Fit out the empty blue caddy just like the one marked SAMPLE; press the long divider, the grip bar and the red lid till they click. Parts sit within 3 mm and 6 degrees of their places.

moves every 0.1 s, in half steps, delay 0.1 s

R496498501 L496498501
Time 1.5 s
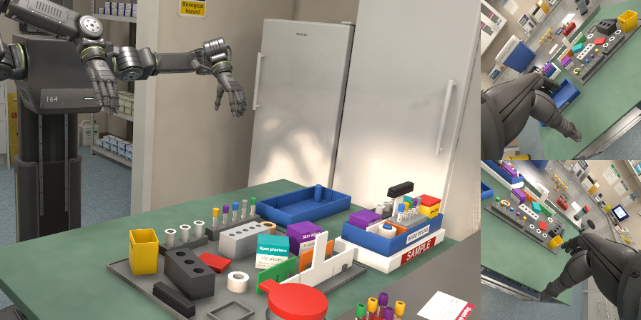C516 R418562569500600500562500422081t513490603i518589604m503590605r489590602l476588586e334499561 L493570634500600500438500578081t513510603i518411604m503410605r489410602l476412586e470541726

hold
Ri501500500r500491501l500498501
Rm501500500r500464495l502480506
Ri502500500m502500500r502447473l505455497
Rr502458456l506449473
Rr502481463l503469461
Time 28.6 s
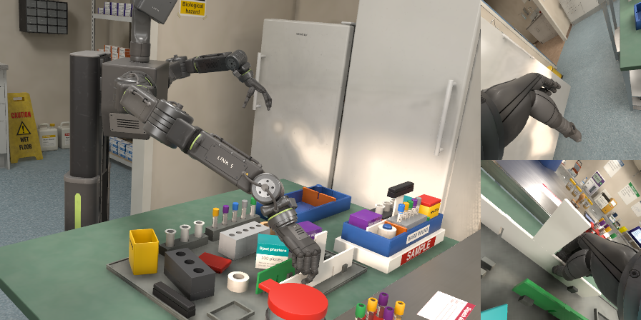C516 R545630491508599493573490432000t513532604i521544605m503544605r492534554l482533548e461565542 L521584751500600500400500500081t513510603i518411604m503410605r489410602l476412586e435556791

Rm500480487l501501498
Ri494480489r500500498
Rr500500498l500500498
Rr500500498l500500498
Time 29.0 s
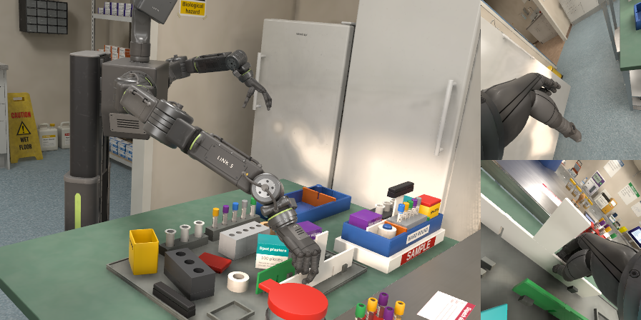C516 R545630491508599493573490432000t513533603i520544605m505544606r492534551l483534546e461565542 L521584751500600500400500500081t513510603i518411604m503410605r489410602l476412586e435556791

R497496503
Rr500500498l500500498
hold
hold
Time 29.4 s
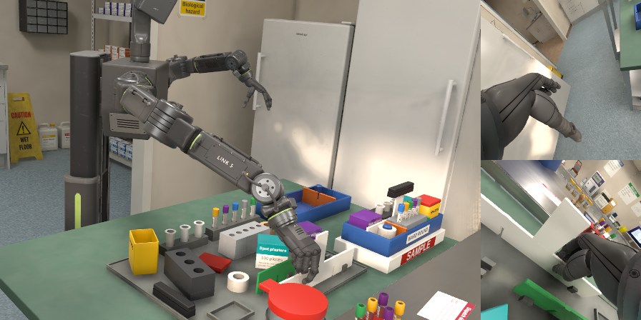C516 R545630491508599493573490432000t513533603i521544605m505544606r492534549l482534544e461564542 L521584751500600500400500500081t513510603i518411604m503410605r489410602l476412586e435556791

R496468501t505535478r499501498l500501499
R496436501
R497396503e478454488 Le501498498
R498370507
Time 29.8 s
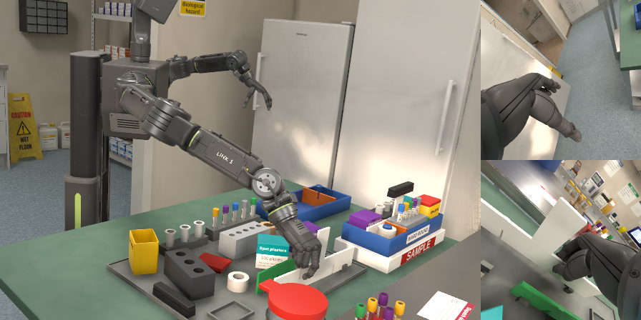C516 R545626491508599493573490432000t513533603i521544605m505544605r491535548l482534543e460563542 L522584751500600500400500500081t513510603i518411604m503410605r489410602l476412586e435556791

R498356515500498500500
R502356533
R506382567500496500500
R510416602500496500500
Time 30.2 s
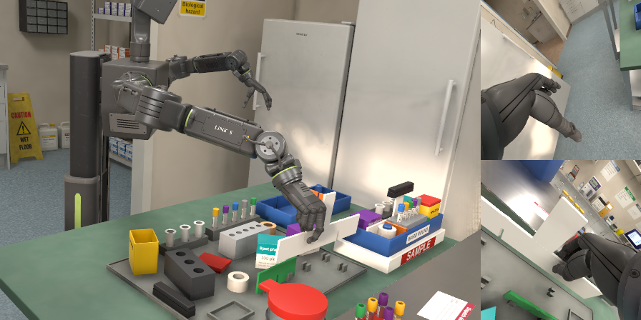C516 R545605493508599493573490432000t513533603i521544605m505544605r491535547l482535543e455555539 L521584751500600500400500500081t513510603i518411604m503410605r489410602l476412586e435555791

R512456630500494500500
R514486646500494500500e484488496
R515504654500494500500e498490501
R516512658502492499500e510488505
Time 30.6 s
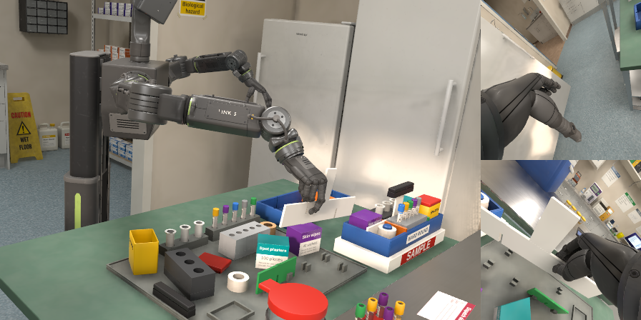C516 R547598512508599493575489434000t513533603i521544605m505544606r491535547l482535543e451552538 L521584751500600500400500500081t513510603i518411604m503410605r489410602l476412586e435555791

R516518658502492499500e522486510
R516518658502492499500e534486515
R516520658
R516518658502492499500
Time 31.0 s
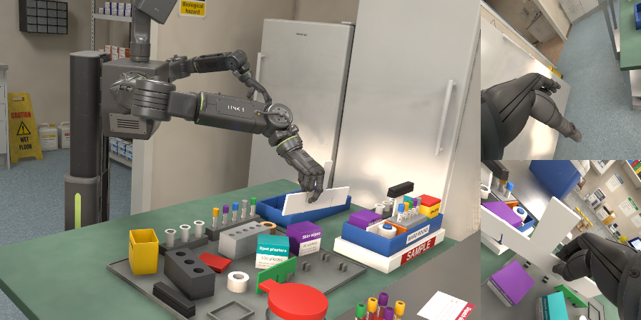C516 R550600535508599493577489437000t513533603i521544605m505544606r491535547l482535543e452550539 L521584751500600500400500500081t513510603i518411604m503410605r489410602l476412586e435555791

R514518659
R515516656502492499500
R514518657502492501500i494479488r500501499l500501500e572480545
R515516656
